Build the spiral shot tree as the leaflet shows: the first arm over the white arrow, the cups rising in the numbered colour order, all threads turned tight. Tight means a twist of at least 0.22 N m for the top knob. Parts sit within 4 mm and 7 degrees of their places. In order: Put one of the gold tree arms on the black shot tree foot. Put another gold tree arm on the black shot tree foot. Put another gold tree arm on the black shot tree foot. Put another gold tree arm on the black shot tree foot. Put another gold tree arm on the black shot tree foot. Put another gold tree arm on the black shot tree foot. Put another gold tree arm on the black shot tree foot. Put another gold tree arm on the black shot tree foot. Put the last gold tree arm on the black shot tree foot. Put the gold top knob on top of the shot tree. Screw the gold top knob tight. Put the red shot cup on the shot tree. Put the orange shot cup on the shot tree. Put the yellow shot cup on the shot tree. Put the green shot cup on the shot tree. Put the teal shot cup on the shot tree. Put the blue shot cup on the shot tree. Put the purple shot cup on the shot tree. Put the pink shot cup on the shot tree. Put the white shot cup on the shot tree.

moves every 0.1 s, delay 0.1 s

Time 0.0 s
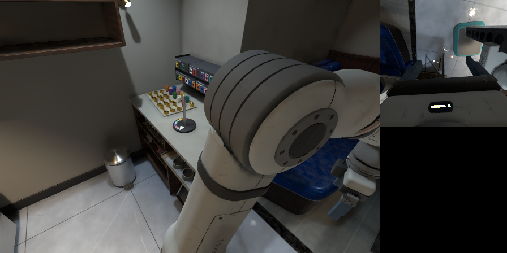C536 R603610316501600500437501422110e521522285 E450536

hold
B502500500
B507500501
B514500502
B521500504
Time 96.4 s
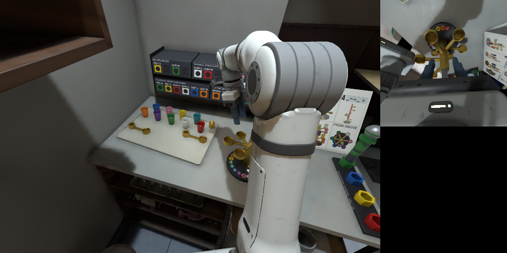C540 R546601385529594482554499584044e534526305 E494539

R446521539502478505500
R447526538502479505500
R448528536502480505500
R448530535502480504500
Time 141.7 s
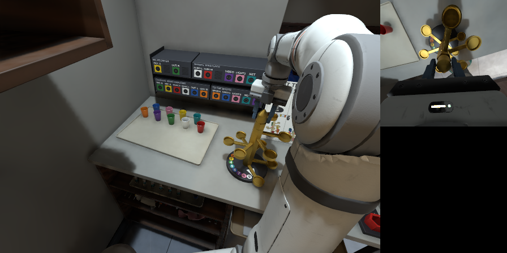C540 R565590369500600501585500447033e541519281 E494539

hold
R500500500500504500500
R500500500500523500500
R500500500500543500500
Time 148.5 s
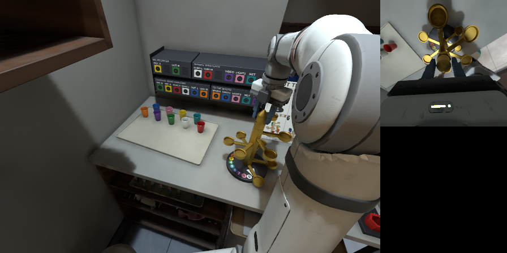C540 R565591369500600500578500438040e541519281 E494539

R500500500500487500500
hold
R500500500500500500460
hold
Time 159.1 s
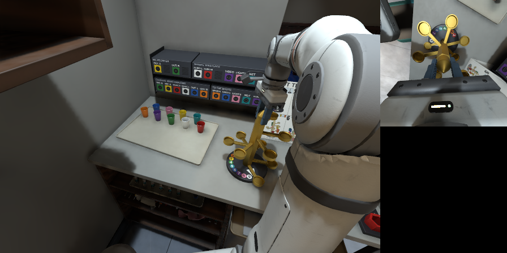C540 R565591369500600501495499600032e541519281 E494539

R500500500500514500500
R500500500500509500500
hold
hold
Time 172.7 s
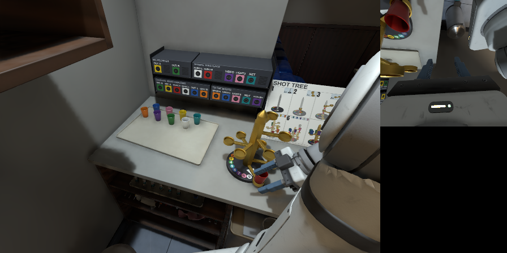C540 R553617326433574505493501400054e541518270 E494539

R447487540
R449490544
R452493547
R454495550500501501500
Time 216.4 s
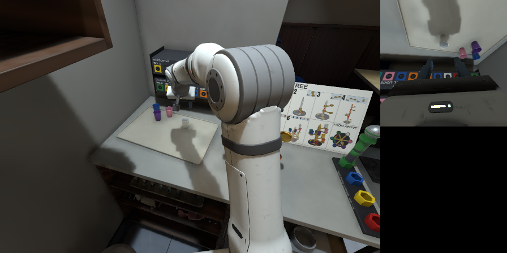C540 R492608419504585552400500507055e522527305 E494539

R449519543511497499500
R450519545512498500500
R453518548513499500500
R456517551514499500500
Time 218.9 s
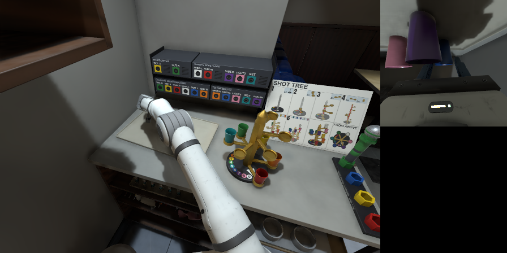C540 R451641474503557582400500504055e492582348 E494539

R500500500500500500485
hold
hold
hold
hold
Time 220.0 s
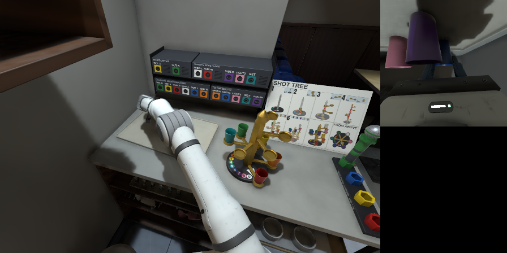C540 R451641474503557582400500504043e492582348 E494539

R500485499
R501473495500501500500
R503465488500503500500
R506463474500507500500
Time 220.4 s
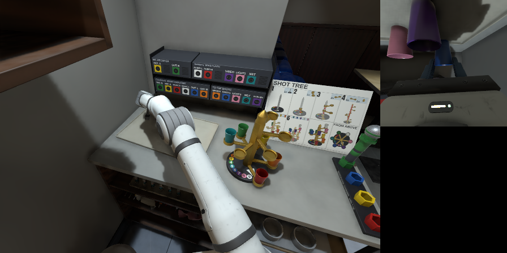C540 R451634473504557582400500505043e492579347 E494539

R509465459500510500500
R511468447500513499500
R513472440500515499500
R514476437500516500500
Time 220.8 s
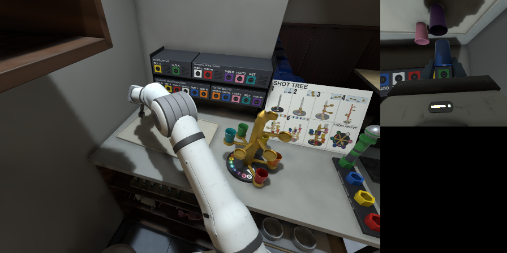C540 R455620455516557581402500520043e493561336 E494539

R515478436499516500500
R516479435499516500500
R516481435499517500500
R517481435500518499500
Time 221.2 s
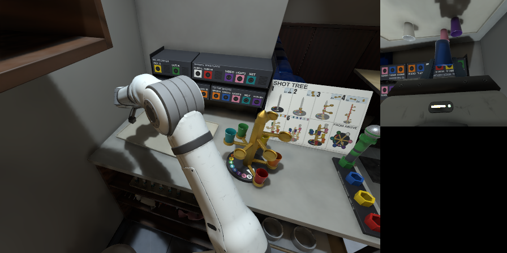C540 R462610425535557574410499543043e496542316 E494539

R519482435500518499500
R521482435499518500500
R523482435499518500500
R526482437499518500500
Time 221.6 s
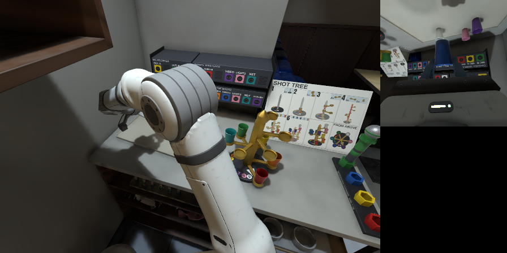C540 R471603399552557563423499564043e500532302 E494539

R530482438500519499500
R538482443500520500500
R546483449499521500500
R554485459499521500500
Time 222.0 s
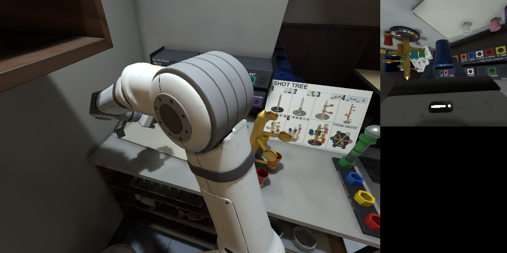C540 R486596375567558547443499582043e509525291 E494539

R560486469499520499500
R565488477500520499500
R567489480500521500500
R566491476500524500500
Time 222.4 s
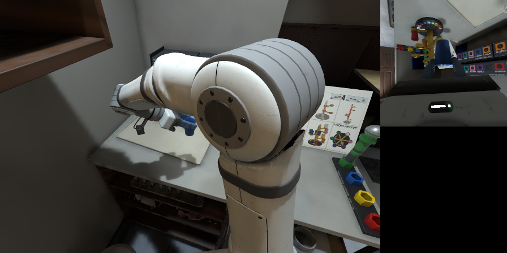C540 R509591365577557529465500594043e518522286 E494539

R564493472500526500500
R563498472499527500500
R561503475499527500500
R553512484500523499500
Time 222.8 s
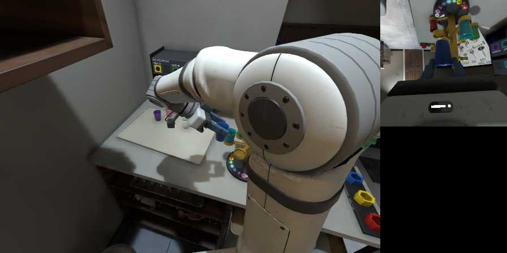C540 R535589355581558500500500600043e528519281 E494539

R541518493500516499500
R526519500500509499500
R514515503500504500500
R505508502
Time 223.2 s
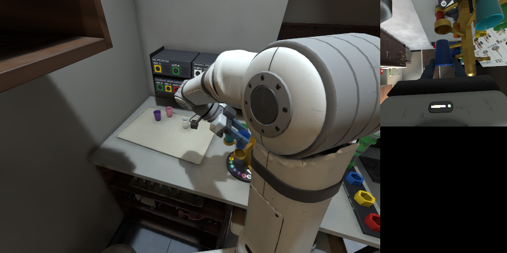C540 R550597352580557483521500598043e530520285 E494539

R502503501
hold
hold
R500503500500500501500
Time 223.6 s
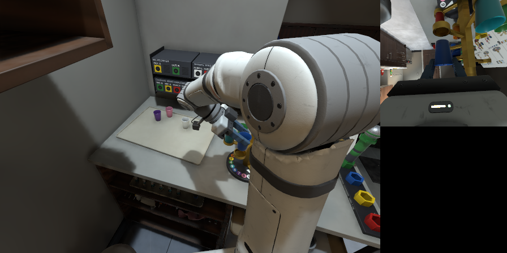C540 R551598352580558483521500598043e530520286 E494539

R500506500
R500511500500500502500
R500514500
R500515500
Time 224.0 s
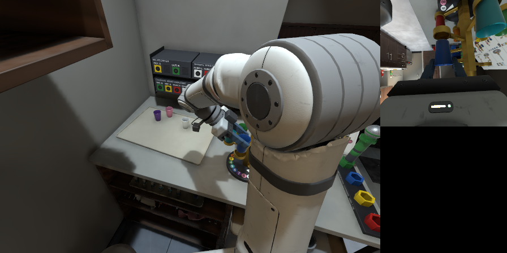C540 R551602352579559483521500598043e530520287 E494539

R500513500
R500510500
R500506500
hold
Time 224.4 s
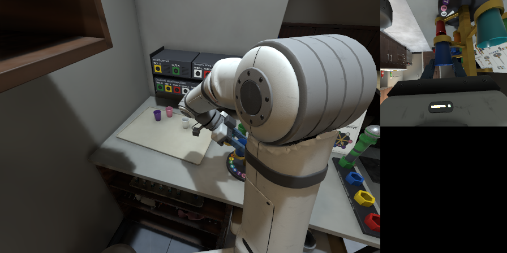C540 R551606352579559483521500598043e529521289 E494539

R500501500
R500501500501500501500
hold
hold
R500500500500500500500
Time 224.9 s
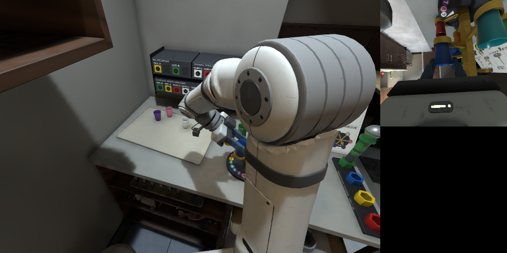C540 R551606352579559483521500598043e529521289 E494539

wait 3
R500500500500500500510
R500500500500500500508
hold
hold
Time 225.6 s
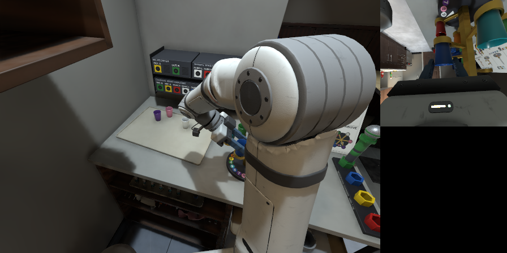C540 R551606352579559483521500598051e529521289 E494539

hold
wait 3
R499494500
R497488501
R493480504500499501500
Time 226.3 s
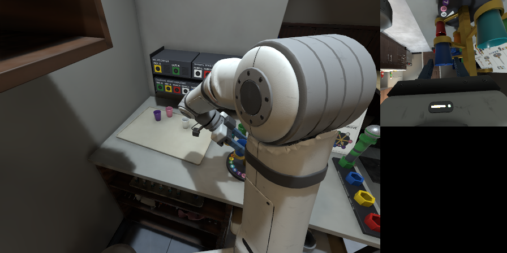C540 R550605352579560483521500598051e529521288 E494539

R488475509500496502503
R479477520501491504500
R470484530501486506500
R461494542500480509500
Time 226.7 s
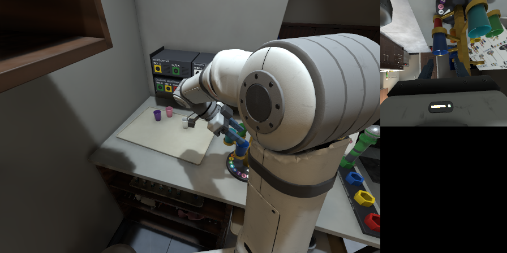C540 R545596357578562488515500599053e529520286 E494539

R455500550500476510500
R452505553499474510500
R450509553499473509500
R451512553498474508500
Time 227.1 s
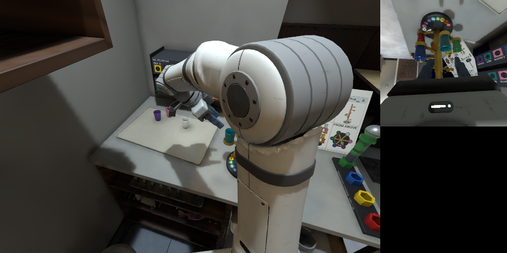C540 R525596378567573514479501598054e523523293 E494539

R451513552498474507500
R451515552498475506500
R451516551498475505500
R451517550498475504500
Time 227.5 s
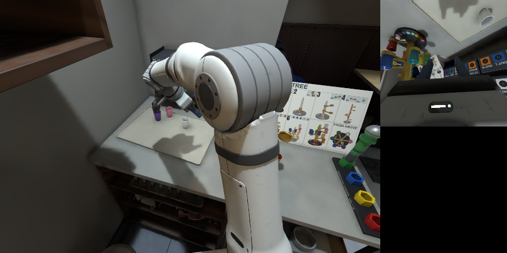C540 R504601400551579533445500584054e515528304 E494539

R451517550498474503500
R451518550499474502500
R451520550500473501500
R452522549501473500500
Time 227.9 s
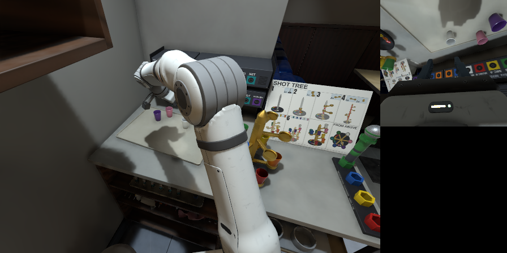C540 R487606418536581545422500563054e509535314 E494539

R453523549502472500500
R454526548502472500500
R457530547503474500500
R465535541503479500500
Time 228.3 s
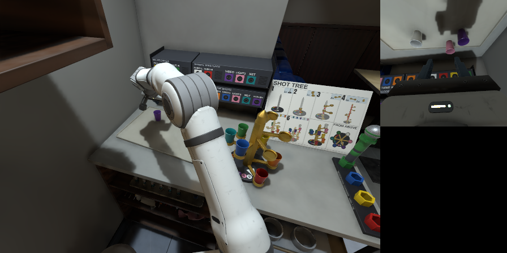C540 R464617440514580558403500524054e500551330 E494539

R475537533503484500500
R486531521502490500500
R495522511
R499511504
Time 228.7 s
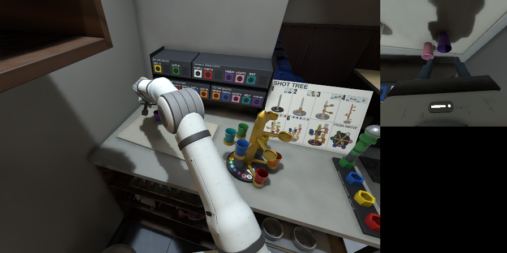C540 R455630452503579562400501504054e497561338 E494539

hold
hold
hold
hold
R501505504
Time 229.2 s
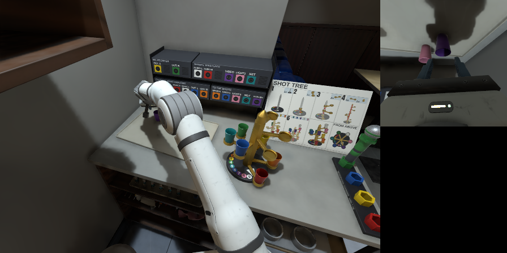C540 R455632452503578562400500504054e496562338 E494539

R501511507
R501519507
R500521504
R500517502
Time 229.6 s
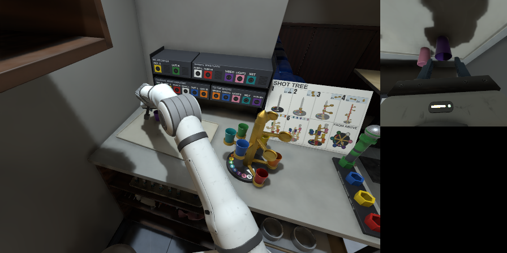C540 R455637455503578562400500504054e496565340 E494539

R501513501
R501506500
hold
hold
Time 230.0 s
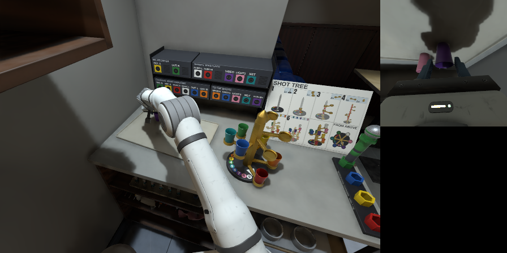C540 R455642455503578562400500504054e495567342 E494539

R500499500500499500486
hold
R500500500
hold
hold
